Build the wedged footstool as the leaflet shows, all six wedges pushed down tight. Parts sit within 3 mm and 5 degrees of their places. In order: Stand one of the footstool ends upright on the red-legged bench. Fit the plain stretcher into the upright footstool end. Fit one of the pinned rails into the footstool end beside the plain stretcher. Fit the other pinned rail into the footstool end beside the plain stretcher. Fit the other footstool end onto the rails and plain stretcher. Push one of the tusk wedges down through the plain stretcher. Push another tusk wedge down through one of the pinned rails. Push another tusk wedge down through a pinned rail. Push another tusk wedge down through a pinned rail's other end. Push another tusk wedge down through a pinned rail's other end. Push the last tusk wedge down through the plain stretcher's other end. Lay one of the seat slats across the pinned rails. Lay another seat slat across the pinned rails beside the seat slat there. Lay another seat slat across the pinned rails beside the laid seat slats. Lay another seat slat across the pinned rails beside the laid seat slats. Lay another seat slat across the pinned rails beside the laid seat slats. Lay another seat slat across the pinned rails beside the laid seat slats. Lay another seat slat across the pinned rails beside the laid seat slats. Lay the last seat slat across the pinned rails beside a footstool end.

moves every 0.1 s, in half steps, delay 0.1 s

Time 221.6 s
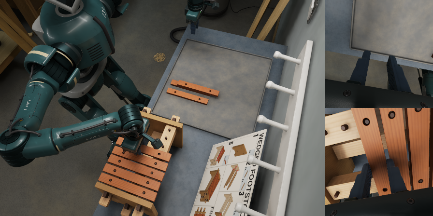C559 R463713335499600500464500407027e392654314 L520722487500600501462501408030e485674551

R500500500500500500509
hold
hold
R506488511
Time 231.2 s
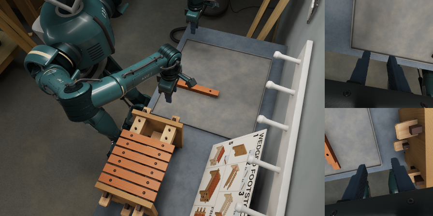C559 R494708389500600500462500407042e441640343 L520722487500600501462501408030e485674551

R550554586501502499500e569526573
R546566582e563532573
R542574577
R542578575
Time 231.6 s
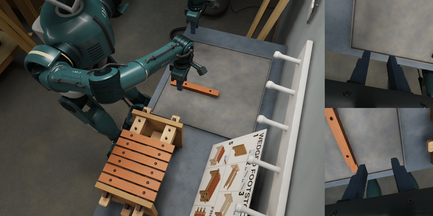C559 R504720407499600500461500408042e454648359 L520722487500600501462501408030e485674551

R542578572
R540578570
R537570565e532556576
R530558552e520544565
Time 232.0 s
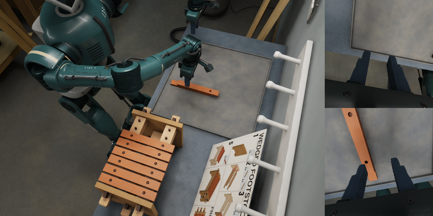C559 R513736423499600500461500408042e463660375 L520722487500600501462501408030e485674551

R519534530
hold
hold
hold
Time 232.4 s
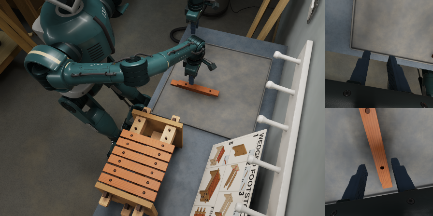C559 R516742428500600500461500408042e464664380 L520722487500600501462501408030e485674551

hold
hold
R510522496
R517546494
R517554494
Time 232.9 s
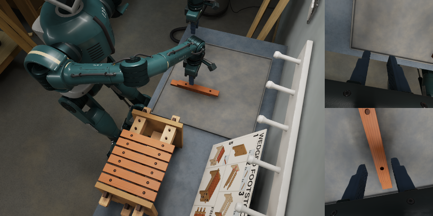C559 R517745428500600500461500408042e465667381 L520722487500600501462501408030e485674551

R516546496
R508538497
R503532500
R500518500
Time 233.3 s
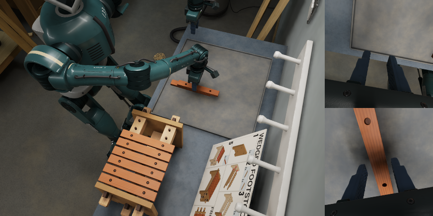C559 R520754427500600500461500408042e465674383 L520722487500600501462501408030e485674551

hold
hold
R500500500499500501460
R500500500499500501460
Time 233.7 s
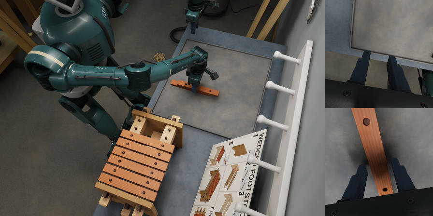C559 R520756427500600500461500408038e465674383 L520722487500600501462501408030e485674551

R500500500500498500462
hold
hold
hold
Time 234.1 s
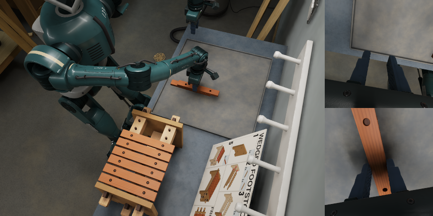C559 R520756427500600500462500407027e465674383 L520722487500600501462501408030e485674551

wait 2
R499466496e500470492 Le501500501
R494432489
R484416470
R470418454
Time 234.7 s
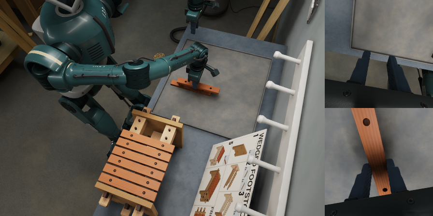C559 R518745424500600500462500407027e464666378 L520722487500600501462500408030e485674551

R466418441e472428428
R464420437
R463422435
R463422435
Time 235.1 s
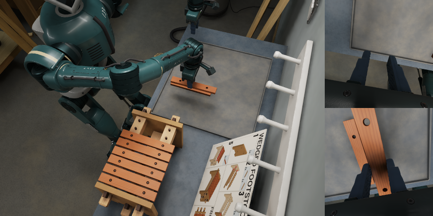C559 R511728411501600500462500407027e458652363 L520722487500600501462500408030e485674551

R461424434
R461426434
R457432430499498501500e443458441
R453440425e437460441
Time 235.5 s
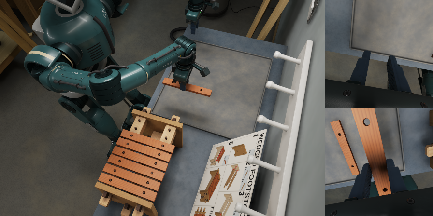C559 R504714399501600500462500407027e450645352 L520722487500600501462500408030e485674551

R447452420
R443464416
R440480413
R437490413e422502437
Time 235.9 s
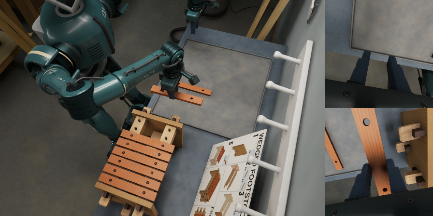C559 R492705383501600500463500407027e436639339 L520722487500600500462500408030e485674551

R436498412e417506441
R437500413e416514446
R436502414500498503500e415522450
R438504417e416524457
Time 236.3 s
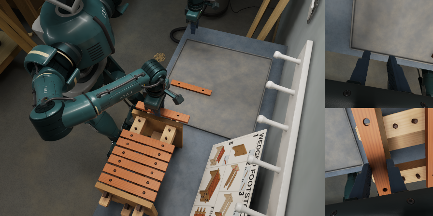C559 R477704362500600500464500407027e414642323 L520722487500600501462500408030e485674551

R451516430
R467526448
R484522470
hold
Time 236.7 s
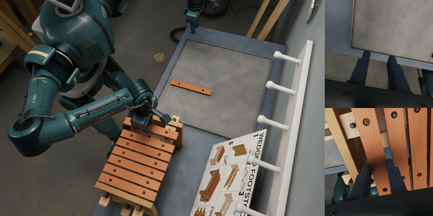C559 R470708351499600500464500407027e403647318 L520722487500600501462501408030e485674551

hold
hold
R499510499
R499518499
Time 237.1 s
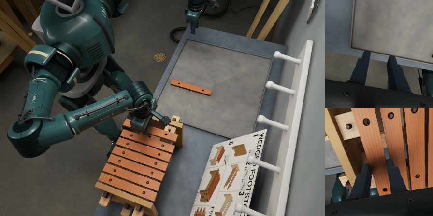C559 R470709351499600500464500407027e403648318 L520722487500600501462501408030e485674551

R499522499
R500518500499500499500
R500510500
hold
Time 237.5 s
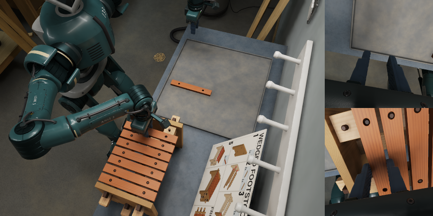C559 R469713350500600499464499407027e403649317 L520722487500600501462501408030e485674551

hold
R500500500500500500510
R500500500500500500509
hold
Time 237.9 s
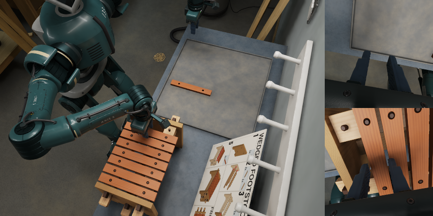C559 R469713350500600500464500407036e403649317 L520722487500600501462501408030e485674551

hold
R501496504
R509478517
R517462534500502500506
R532468562e547464526
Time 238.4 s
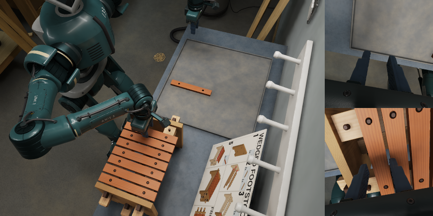C559 R470710353500600500464500407036e406647318 L520722487500600501462501408030e485674551

R542486586e571464539
R548498597e582472544
R549500599e584480549
R548500597501502499500e580480556
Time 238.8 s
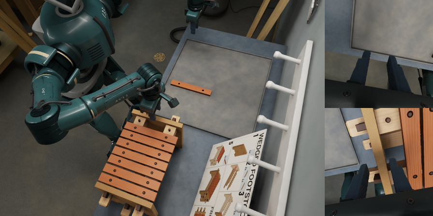C559 R479707370500600499463499407042e422640328 L520722487500600501462501408030e485674551

R548502597e577484562
R548512597e577494564
R546524596e576504566
R542538592e570514566
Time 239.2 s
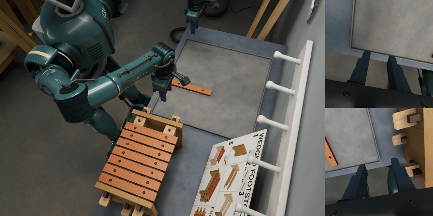C559 R489708391500600499462499407042e439639342 L520722487500600501462501408030e485674551

R540550584501502499500e564522566
R538564579e561530566
R535572573
R532576570
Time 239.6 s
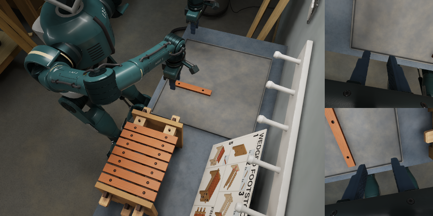C559 R497719408500600499461499408042e452645356 L520722487500600501462501408030e485674551

R533576569
R533576569
R532574568e536554569
R529568559e527548566
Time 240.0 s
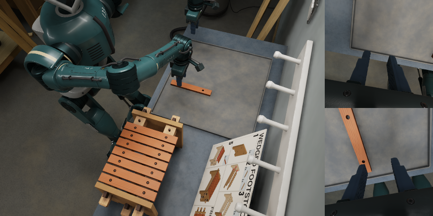C559 R504735423500600500461499408042e461656371 L520722487500600501462501408030e485674551

R523556548e519540555
R513532527
R506510508
hold
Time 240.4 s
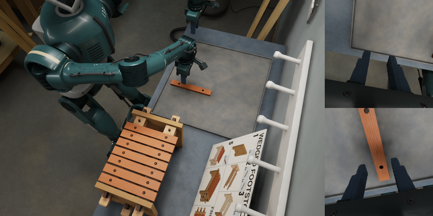C559 R508745432500600499461499408042e464662379 L520722487500600501462501408030e485674551

R501500499
R501504499
R510522496
R517542491
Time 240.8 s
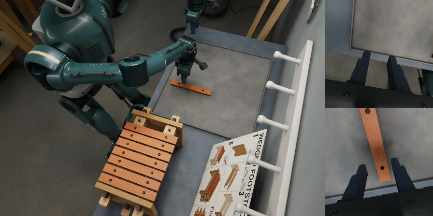C559 R508745432500600500461500408042e464662378 L520722487500600501462501408030e485674551

R517552491
R513548493503498500500
R507538499
R504530499500500500500
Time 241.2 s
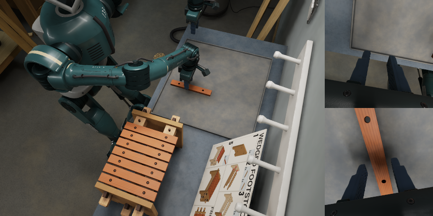C559 R512755430500600501462501408042e465671380 L520722487500600501462501408030e485674551

R500518500
hold
hold
R500500500500500500460
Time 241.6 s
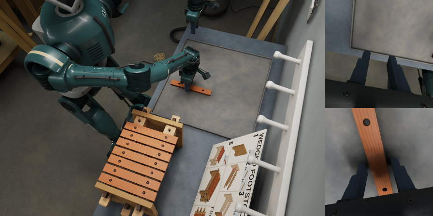C559 R512758430500600500462500408042e465673380 L520722487500600501462501408030e485674551

R500500500500500500460
R500500500500500500461
hold
hold
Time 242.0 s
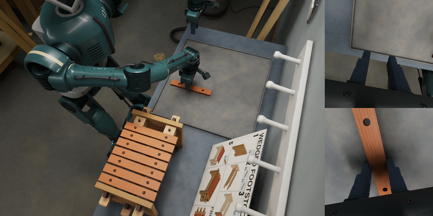C559 R512758430500600500462500408027e465673380 L520722487500600501462501408030e485674551

hold
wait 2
R499466496e497470492
R494430489
R486410469
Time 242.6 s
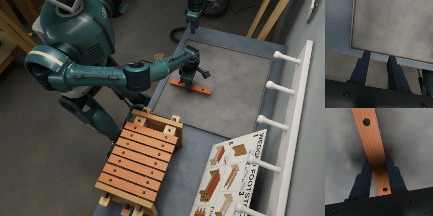C559 R511752429500600500462500408027e464667378 L520722487500600501462501408030e485675551

R475412451
R470414437e471430432
R468416435
R467418434
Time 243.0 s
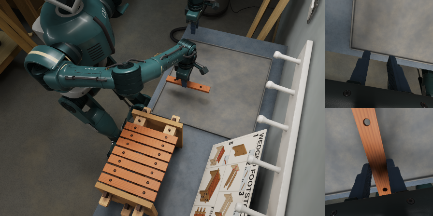C559 R506733417501600501462501408027e459653364 L520722487500600501462500408030e485674551

R467418434499498501500
R467418434
R465420432e446454441
R463426427e439458440
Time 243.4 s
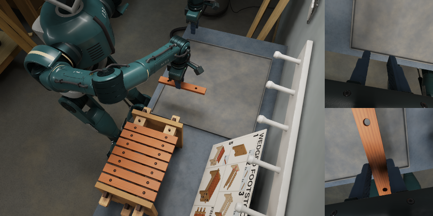C559 R498716403501600500462500407027e448643351 L520722487500600501462500408030e485674551

R458436420e434468438
R453450414e427480434
R448464410e423490433
R445480407499498501500e422500434
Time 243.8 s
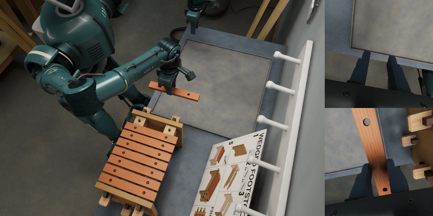C559 R490706388501600501463501407027e437639340 L520722487500600501462500408030e485675551

R444492403e419508437
R443498404e415514441
R444504409
R455516423
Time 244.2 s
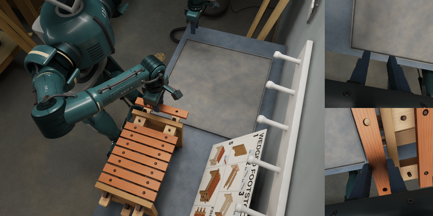C559 R477704366501600500463501407027e415641324 L520722487500600501462500408030e485674551

R468528441
R484522468
R496508490
hold
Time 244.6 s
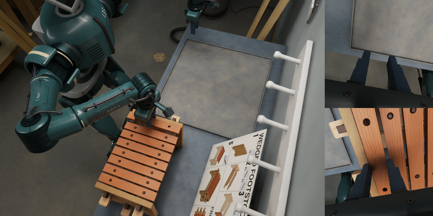C559 R473708358500600500463500407027e409645320 L520722487500600501462501408030e485674551

hold
R500510500500498500500
R500520500
R499522501
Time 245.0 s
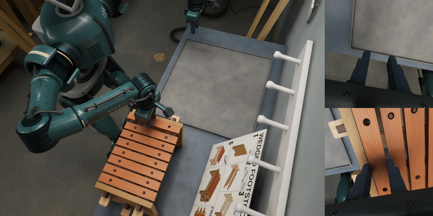C559 R473710358500600500464500407027e409646320 L520722487500600501462501408030e485674551

R500518500
R500512500
hold
hold
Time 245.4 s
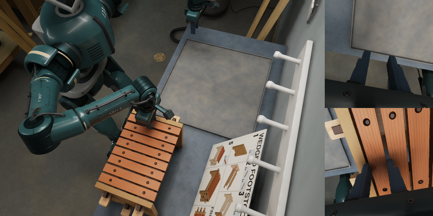C559 R472713358500600500464500407027e409647320 L520722487500600501462501408030e485674551

R500502500499500501510
R500502500499500501509
hold
hold
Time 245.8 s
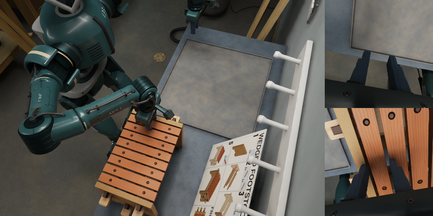C559 R472712358500600500464500407035e410647320 L520722487500600501462501408030e485674551

R499486501
R494458497e487480504
R479436487
R453432471
R435438458
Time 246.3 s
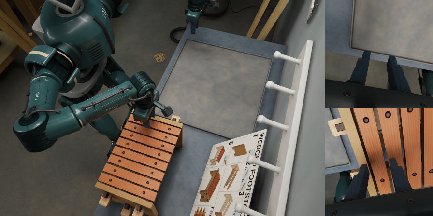C559 R469703357500600500464500407036e403644319 L520722487500600501462500408030e485675551

R426444453
R423446450
R422446448
R426450453
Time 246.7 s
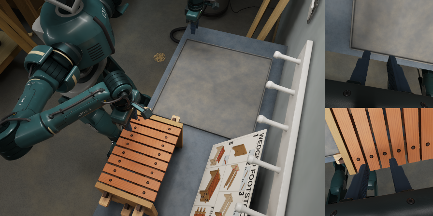C559 R454691347500600500464500407036e385650315 L520722487500600500462500408030e485675551

R435458458
R454470472
R479486487
hold
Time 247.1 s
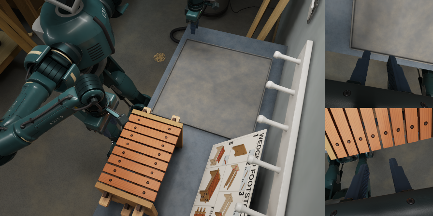C559 R442684339500600500465500406036e376655315 L520722487500600501462500408030e485675551

hold
hold
hold
hold
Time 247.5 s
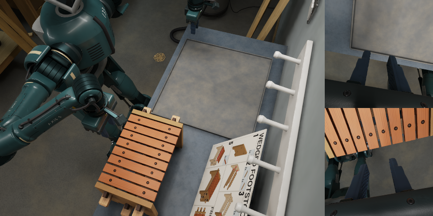C559 R442684339500600500465500407036e377655315 L520722487500600501462501408030e485675551

hold
hold
hold
hold
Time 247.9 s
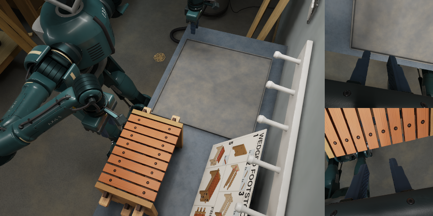C559 R442684339500600500464500407036e377655315 L520722487500600501462501408030e485675551

hold
hold
hold
hold
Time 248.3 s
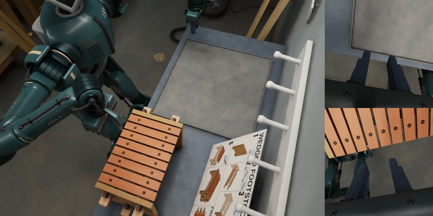C559 R442684339500600500464500407036e377655315 L520722487500600501462501408030e485675551

done
